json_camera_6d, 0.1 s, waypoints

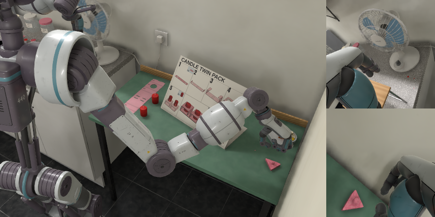R 456 173 1300, -6 85 52, 89 29 -36, 9, tips 24 37 133, 26 79 135, 9 55 93. L -395 -337 1481, 1 75 66, 28 63 -72, 119, tips 21 14 152, 30 -130 154, 6 -130 154. Base. Camera 1911, -1 -75 -66
{"right": {"position": [0.456, 0.173, 1.300], "rotation": [0.457, -0.438, 0.774, 0.887, 0.286, -0.362], "gripper": 0.009, "thumb": [0.024, 0.037, 0.133], "index": [0.026, 0.079, 0.135], "middle": [0.009, 0.055, 0.093]}, "left": {"position": [-0.395, -0.337, 1.481], "rotation": [0.959, -0.192, 0.209, 0.284, 0.632, -0.721], "gripper": 0.119, "thumb": [0.021, 0.014, 0.152], "index": [0.030, -0.130, 0.154], "middle": [0.006, -0.130, 0.154]}, "base": [0.000, 0.000, 0.000]}

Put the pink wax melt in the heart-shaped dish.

{"right": {"position": [0.462, 0.191, 1.317], "rotation": [0.592, -0.366, 0.718, 0.799, 0.381, -0.465], "gripper": 0.010, "thumb": [0.024, 0.036, 0.133], "index": [0.026, 0.079, 0.135], "middle": [0.009, 0.054, 0.093]}, "left": {"position": [-0.395, -0.337, 1.482], "rotation": [0.959, -0.193, 0.208, 0.283, 0.630, -0.723], "gripper": 0.119, "thumb": [0.021, 0.013, 0.152], "index": [0.030, -0.130, 0.154], "middle": [0.006, -0.130, 0.154]}, "base": [0.000, 0.000, 0.001]}
